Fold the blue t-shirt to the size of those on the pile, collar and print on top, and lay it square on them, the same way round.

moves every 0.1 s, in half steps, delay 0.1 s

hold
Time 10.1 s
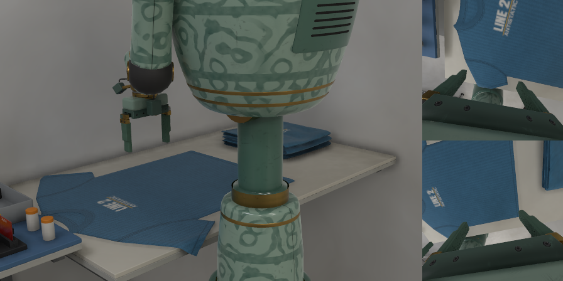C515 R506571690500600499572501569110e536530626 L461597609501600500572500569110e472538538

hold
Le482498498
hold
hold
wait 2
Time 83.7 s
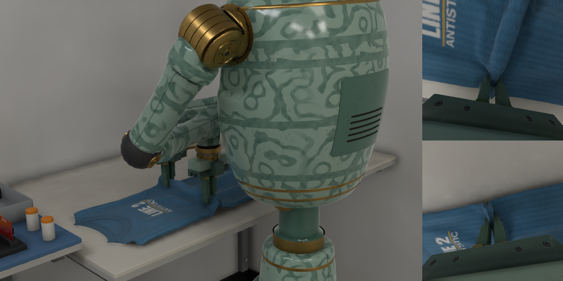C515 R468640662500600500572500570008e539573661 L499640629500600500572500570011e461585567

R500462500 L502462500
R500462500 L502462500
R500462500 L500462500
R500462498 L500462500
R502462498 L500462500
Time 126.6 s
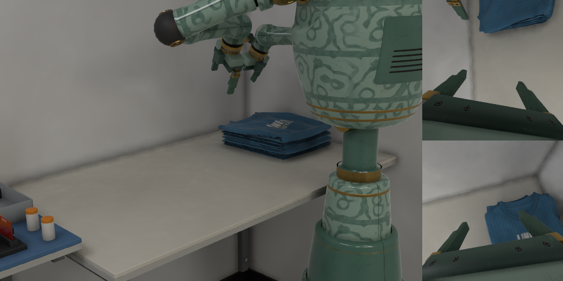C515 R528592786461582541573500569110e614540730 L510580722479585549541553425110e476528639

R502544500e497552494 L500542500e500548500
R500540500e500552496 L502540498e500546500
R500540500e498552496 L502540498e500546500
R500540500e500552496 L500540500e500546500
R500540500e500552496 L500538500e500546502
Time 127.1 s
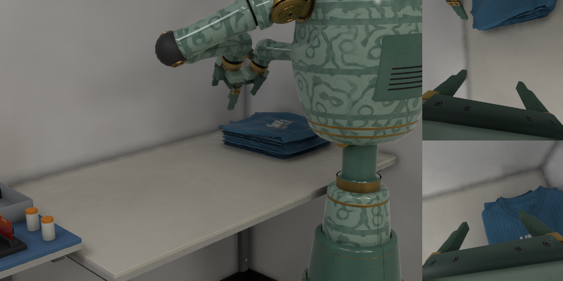C515 R528602786461582541573500569110e614554729 L510590722479585549541553426110e476541639

R502542500e498554496 L502540500e500546502
R502542500e497554494 L502542500e500548500
R500538498e497552494 L500540500e498546500
R500536498e497552494 L500538500e498544500
R500536500e495552493 L500536498e498544500
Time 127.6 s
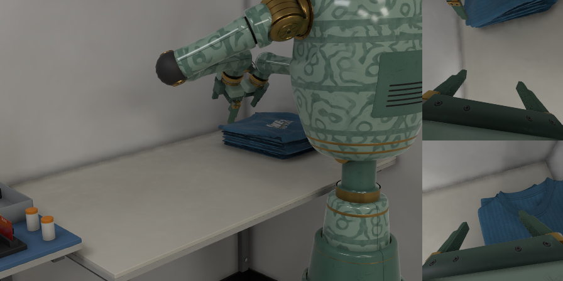C515 R528614786461582541573500569110e613568728 L510601723479585549541553426110e476554639

R500530500e495554493 L502530498e498544502
R502518500e495544491 L502518500e498534502
Re495522489 L500506500e500518502
hold
hold
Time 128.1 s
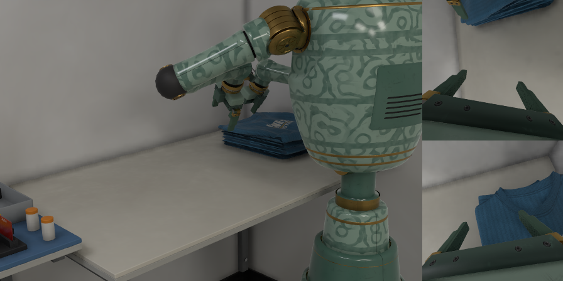C515 R528618786461582541573500569110e612577725 L510605722479585549541553426110e476561639

hold
R500502500
hold
R498500500
R496502500502500500500
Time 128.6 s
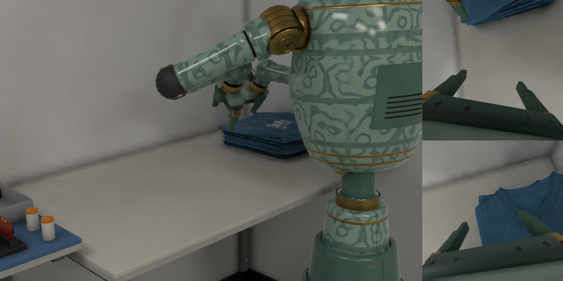C515 R528618786461582541573500569110e611577726 L510605722479585549541553426110e476561639

R494504501
R494506503
R494506503502500498500
R492506501
R492508501
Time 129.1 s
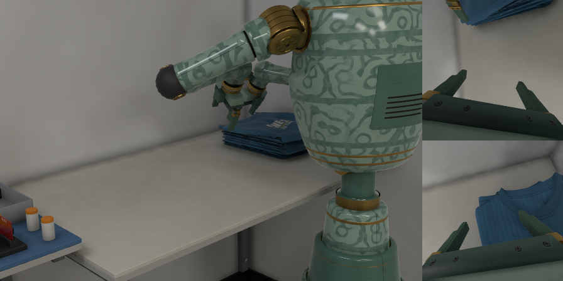C515 R526620787462582543573498569110e609574726 L510605722479585549541553426110e476561639

R492508501502498500500
R492506501502498498500
R494506501502500498500
R494508503
R494508503502500500500
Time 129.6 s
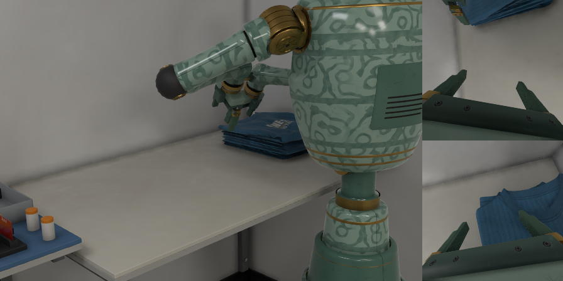C515 R524622787463582544572496569110e607571727 L510605722479585549541553426110e476561639

R494508501502500498500
R496510500502500498500
R496508500
R500510500502500498500
R500510500
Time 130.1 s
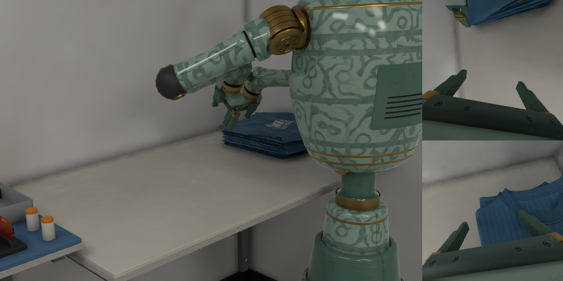C515 R523625788464582545572494569110e604568727 L510605722479585549541553426110e476561639

R500510500502500500500
R500510500
R502510500
R502510500
R500512500
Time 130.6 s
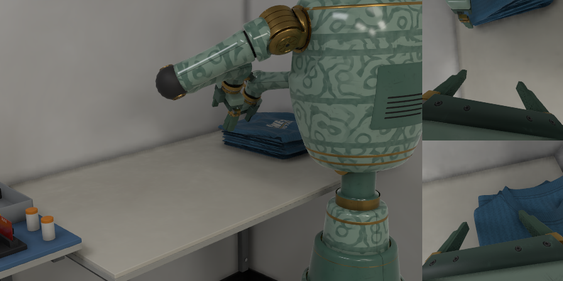C515 R523628788464582546572493569110e603567726 L510605722479585549541553426110e476561639

R500510498
R500510498
R500510500
R500510500
R500510500
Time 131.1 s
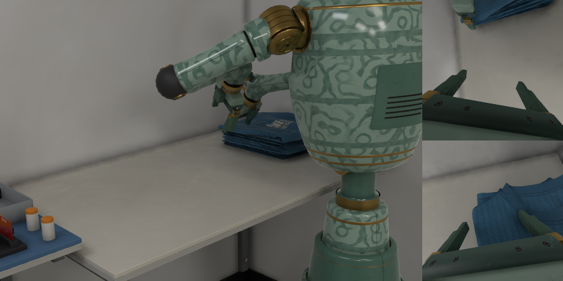C515 R523631788464582546572493569110e601564726 L510605722479585549541553426110e476561639

R500510498
R502506498
R502504500
hold
R502500500
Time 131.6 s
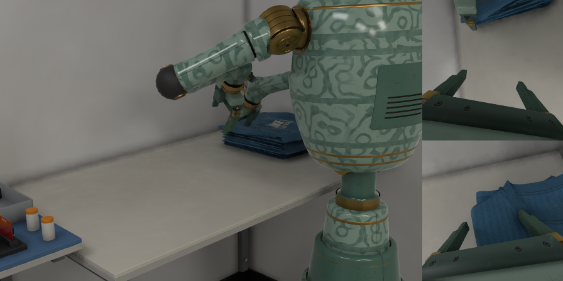C515 R523633788464581546572493569110e598560726 L510605722479585549541553426110e476561639

hold
R502500500
hold
hold
hold
R502500502500500500494
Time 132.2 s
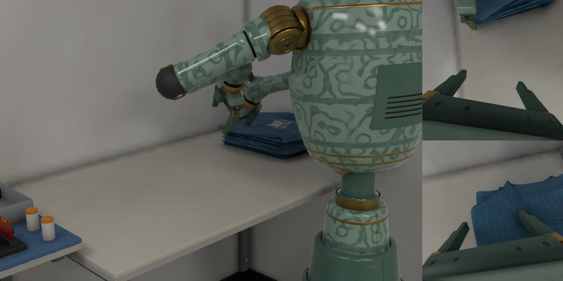C515 R523632788465582546572493569110e599561726 L510605722479585549541553426110e476561639

R504500504500500500488
R504500504
R506500503498500500494
R507500505
R507500505500500500494
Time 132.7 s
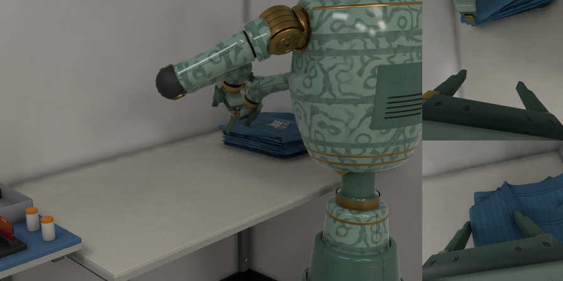C515 R524632789465582546572493569092e600563727 L510605722479585549541553426110e476561639

R506500503
R506500503500500502494
R507500505
R507500505498500500494
R507500505
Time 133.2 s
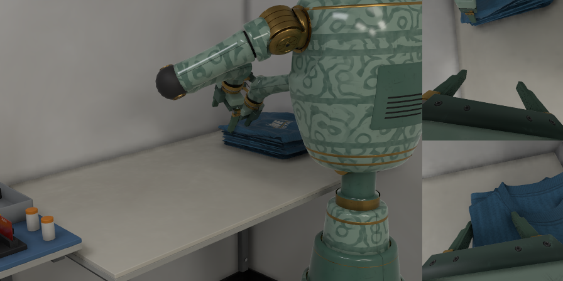C515 R526632790464582546572493569074e603565727 L510605722479585549541553426110e476561639

R504500504500500500494
R504500504
R504500504
hold
hold
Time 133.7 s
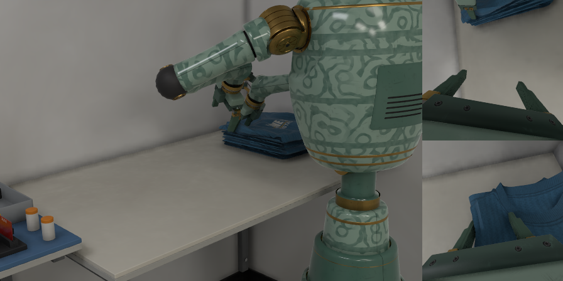C515 R527632791465582546572493569068e604566728 L510605722479585549541553426110e476561639

R502500500
hold
hold
R500500498500500500506
R498500496500500500511
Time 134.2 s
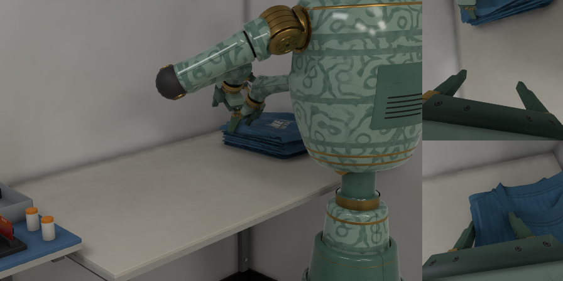C515 R527632791465582546572492569074e604566728 L510605722479585549541553426110e476561639

R495500495
R493500495500500500506
R493500495
R495500495500500500506
R495500495
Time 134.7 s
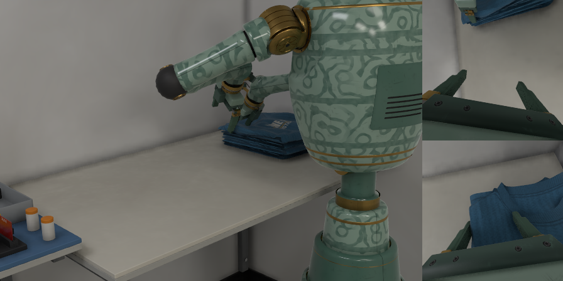C515 R525632790465582546572492569091e602565727 L510606722479585549541553426110e476561639

R495498495500500500505
R495498495
R497500494
R498496496
R500492498
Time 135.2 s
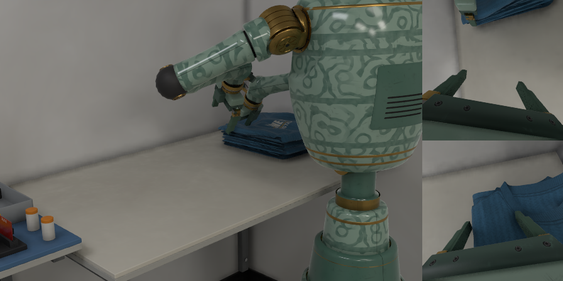C515 R524632789465582546572492569096e601564726 L510605722479585549541553426110e476561639

R502486498e517516508
R502482498
R504480498
R504476498498500502500
R505478495
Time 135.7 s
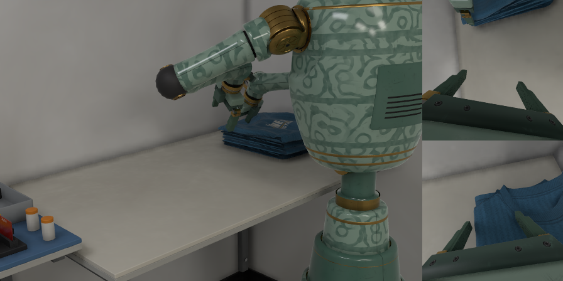C515 R525627788464582545572493569096e606569728 L510606722479585549541553426110e476561639

R505478495498500502500
R505480495496500502500
R505480495496500502500
R507480495496500504500
R509480495
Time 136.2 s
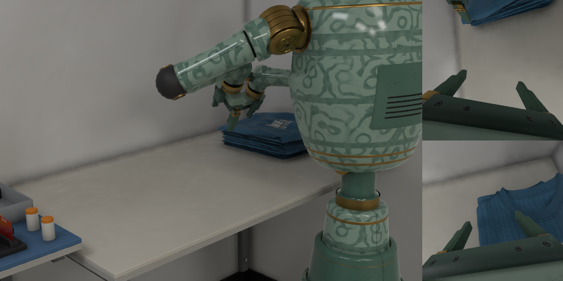C515 R526622787462582543572497569096e610573728 L510606722479585549541553426110e476561639

R509480495498502502500
R509482495496502502500
R508486497496500502500
R506490497
R504496498
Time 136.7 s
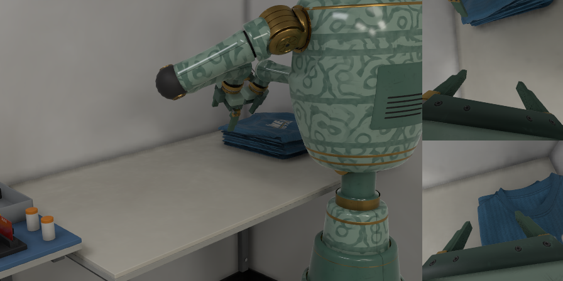C515 R528618786461582541573500569096e613576728 L510605722479585549541553426110e476561639

hold
hold
R505500505500500502514
R513498511
R524500519
R532500529
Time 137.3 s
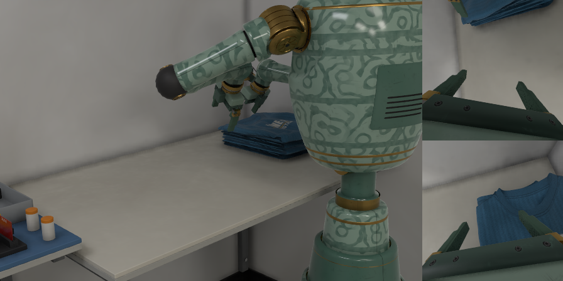C515 R531618788460582541572501569110e616577729 L510605722479585549541553426110e476561639

R534500532
R534500530
R534502528
R531502527
R529504527
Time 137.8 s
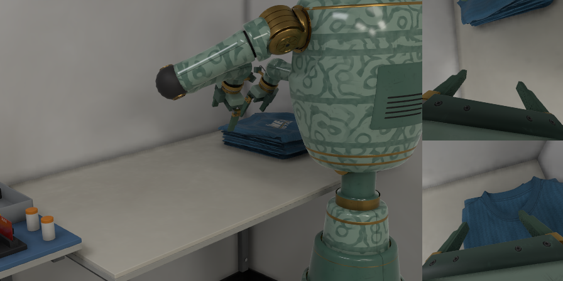C515 R540618796460582541573501569110e621579732 L510605722479585549541553426110e476561639

R529508527
R529516525
R527524521
R520522516
R511514509
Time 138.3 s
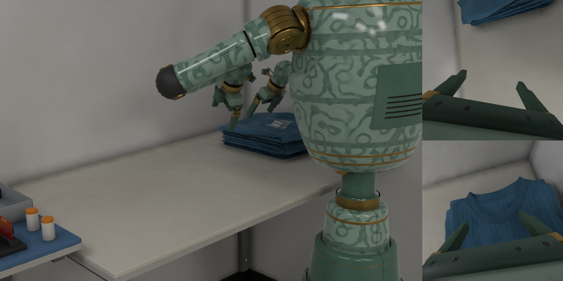C515 R547623803460582541573501569110e625579734 L510605722479585549541553426110e476561639

R504506504
R502502500
hold
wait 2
R500500500
R500502500
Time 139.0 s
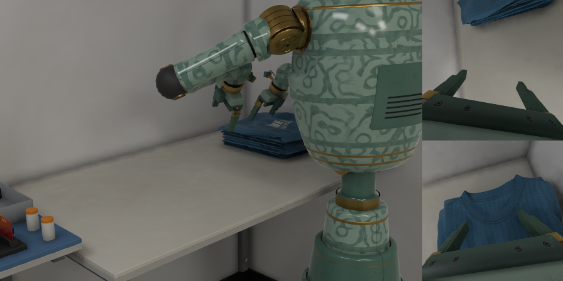C515 R548624803460582541573501569110e626579735 L510605722479585549541553426110e476561639

R500504500
R500506500
R500508500
R502508500
R502510500
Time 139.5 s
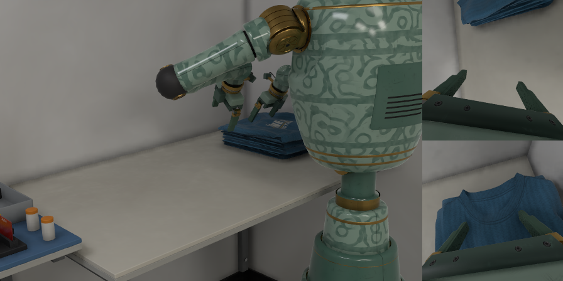C515 R548626804460582541573501569110e626579734 L510606722479585549541553426110e476561639

R502510500
R500508498
R500510498500500498500
R502510500
R500508500
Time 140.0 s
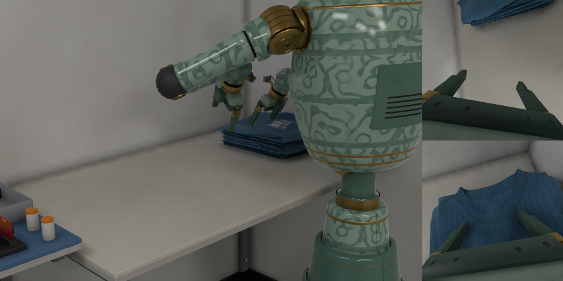C515 R548629804461582541573500569110e625579734 L510605722479585549541553426110e476561639

R500510500
R500510500
R502510500502498500500
R502510500
R500500500500500500500
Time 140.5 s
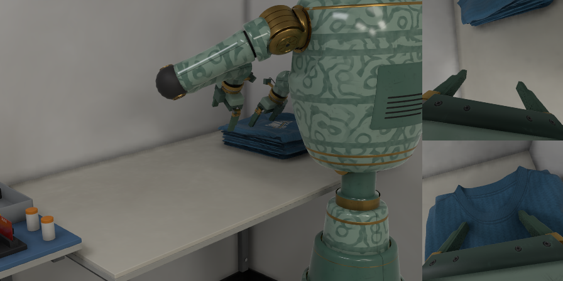C515 R548631804460582542572500569109e625579734 L510605722479585549541553426110e476561639

hold
hold
hold
hold
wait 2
R502502500
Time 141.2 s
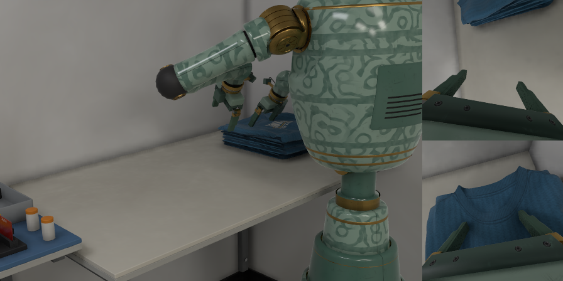C515 R548631804460582542572500569109e625579734 L510605722479585549541553426110e476561639

hold
hold
R500504500500500500496
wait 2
R500502500500500498497
hold
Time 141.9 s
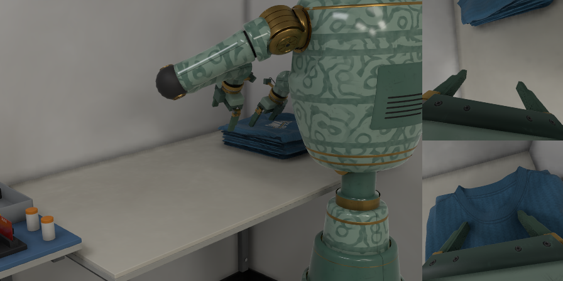C515 R548631804460582542572500569103e625579734 L510605722479585549541553426110e476561639

R500504500
R502504500500500500497
hold
hold
R500504500
hold
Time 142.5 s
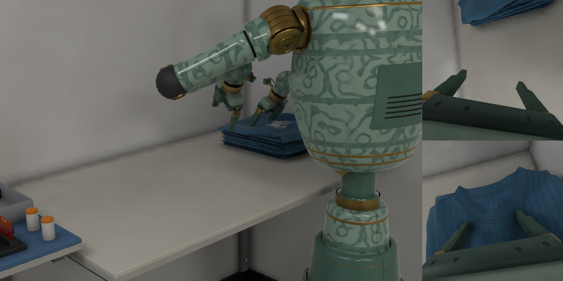C515 R548631804460582542572500569100e625579734 L510605722479585549541553426110e476561639

hold
R502504500500500500496
hold
R500504500
R500504500498500498497
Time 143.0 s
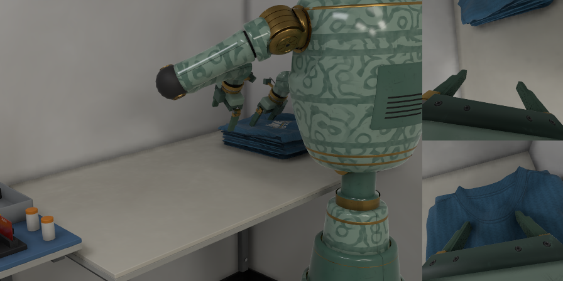C515 R548631804460581542572500569097e625579734 L510605722479585549541553426110e476561639

hold
R502504500500500500500
R502504498500500500497
R500504498
hold
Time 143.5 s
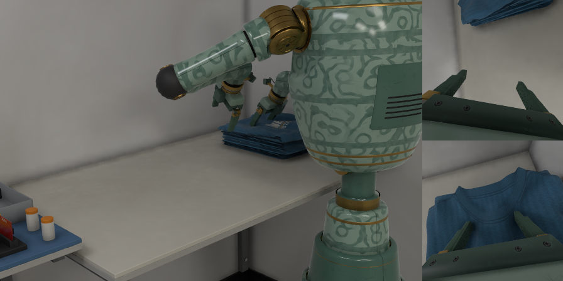C515 R548631804460582542572500569092e624578734 L510605722479585549541553426110e476561639

hold
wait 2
R500504500500500500497
hold
R500504498500500500497
hold
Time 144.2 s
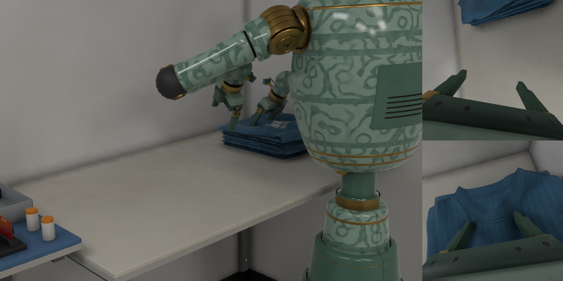C515 R548631804461582542572499569086e624578734 L510605722479585549541553426110e476561639

R502504498498500500497
hold
R500506500500498500496
hold
R502504498498500498500
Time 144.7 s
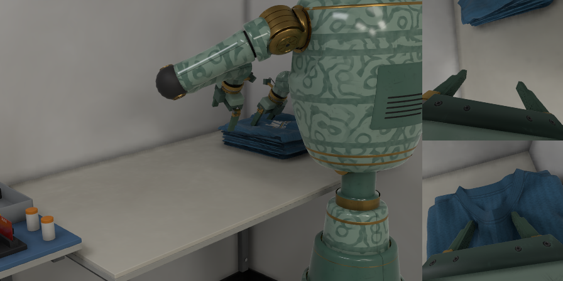C515 R548631804460581542572499569080e624578734 L510605722479585549541553426110e476561639

hold
R500504500498500500496
hold
R500504498500500500497
hold
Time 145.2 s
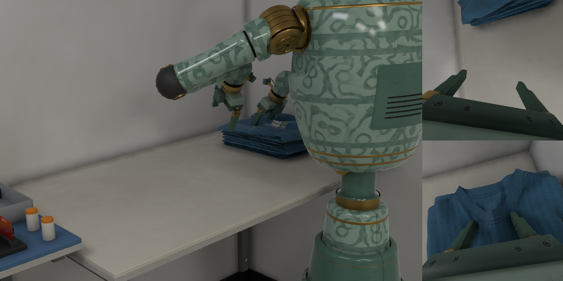C515 R548631804460582542572500569074e624578735 L510605722479585549541553426110e476561639

hold
hold
R500506498
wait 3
R500498500
R500494498
R500486498498500500503
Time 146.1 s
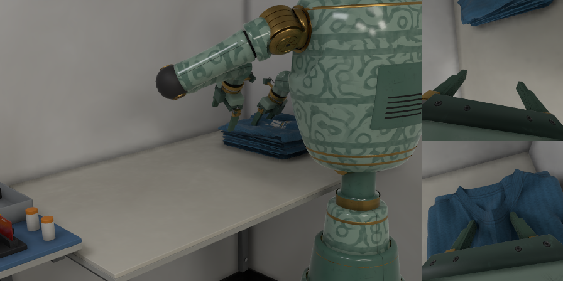C515 R548630804461582542572499569075e624578735 L510606722479585549541553426110e476561639

R502476498
R504464496500500500497
R507458493
R511456491498500498500
R512458484
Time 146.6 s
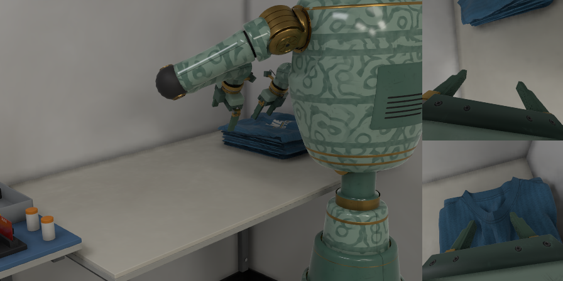C515 R549621803461582541572500569074e626580734 L510605722479585549541553426110e476561639

R513460476496500496500
R515464474
R510478481498500498503e521500512
Re532484533
Re531476541
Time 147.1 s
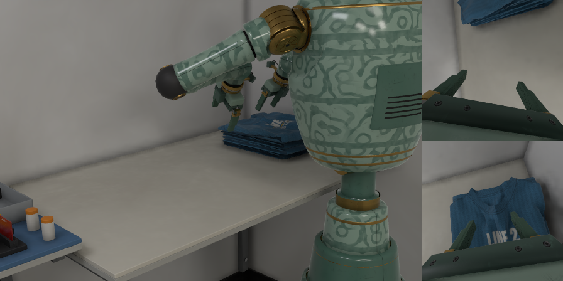C515 R552614798462584540572500569077e631581736 L510605722479585549541553426110e476560639

Re529472541
R500498500e527468541
Re525464539
R505496493498500500533e524468533
R514482480e526484519
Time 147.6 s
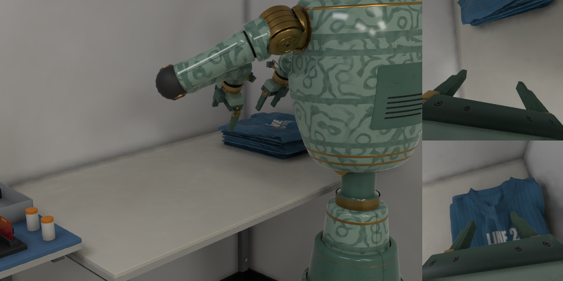C515 R552614798463584539573500569077e639572746 L510605722479585549541553426110e476561639

R522470465496500498500e529498509
R527468457496500496500
R527468457496500496500
R502500502500500500500
hold
